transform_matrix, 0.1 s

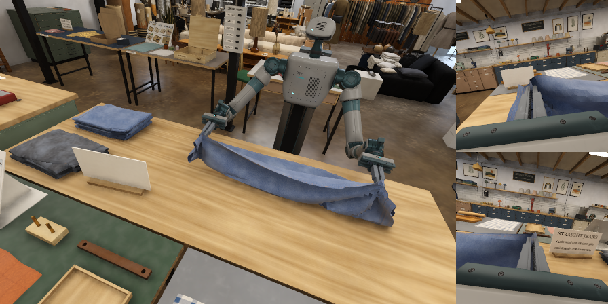R 791 -406 1021, 100 1 -9, 1 -100 0, 6. L 800 373 1024, 100 -1 -9, -1 -100 0, 5. Base. Camera 1602 -25 1617, -76 -23 -61, -35 93 8
right matrix: 0.092 0.009 0.996 0.791 0.004 -1.000 0.008 -0.406 0.996 0.003 -0.092 1.021; gripper: 0.006
left matrix: 0.094 -0.010 0.995 0.800 0.003 -1.000 -0.010 0.373 0.996 0.004 -0.094 1.024; gripper: 0.005
base: 0.000 0.000 0.000

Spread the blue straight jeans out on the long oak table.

right matrix: 0.085 0.000 0.996 0.788 -0.001 -1.000 0.000 -0.405 0.996 -0.001 -0.085 1.019
left matrix: 0.092 -0.008 0.996 0.800 0.004 -1.000 -0.009 0.373 0.996 0.005 -0.092 1.025; gripper: 0.000
